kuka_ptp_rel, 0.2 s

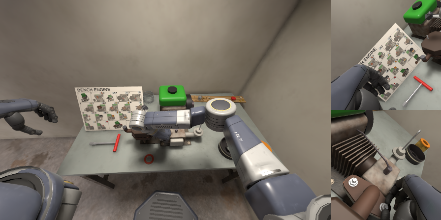R joints -14 80 -100 71 70 -107 163, 425 53 107, 4 11 -99, 25 -96 -9, 3, tips 16 34 106, 18 59 107, 7 43 66, -10 40 59, -22 40 53. L joints 97 68 -32 110 90 -113 -7, 297 437 362, 0 -1 -100, -99 17 0, 35, tips 15 -22 124, 21 -72 126, 4 -72 125, -13 -73 121, -28 -74 110. Torso joints 556. Base. Head 5 47. Camera 112 9 676, 68 5 -73, 8 -100 0

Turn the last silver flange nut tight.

R: PTP_REL {A1 1.36, A2 3.15, A3 -5.86, A4 8.56, A5 -5.76, A6 4.80, A7 -11.70}
R: GRIP(5.9)
R: SET_thumb({thumb_x -0.7, thumb_y -1.3, thumb_z 0.4})
R: SET_index({index_x 0.0, index_y 1.3, index_z 0.6})
L: PTP_REL {A1 -0.12, A2 0.51, A3 0.25, A4 -0.16, A5 0.36, A6 -0.13, A7 0.34}
SET_torso({t1 -2.5})
